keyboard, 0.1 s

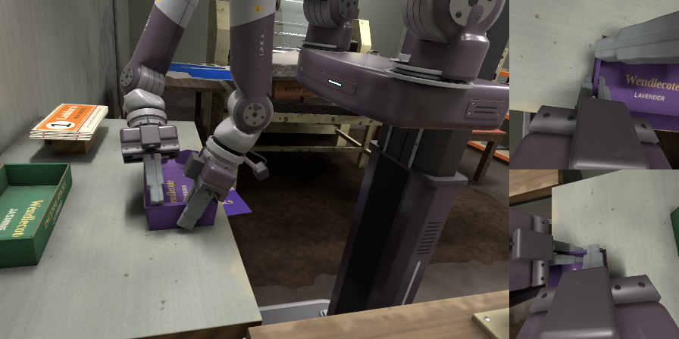R -135 296 506, 28 72 -63, -94 7 -33, 0. L -84 337 512, -41 91 -11, -27 0 96, 11. Base. Camera 357, 5 41 91, 99 -11 0

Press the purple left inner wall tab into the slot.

R> f2 L> f2 w1 x3
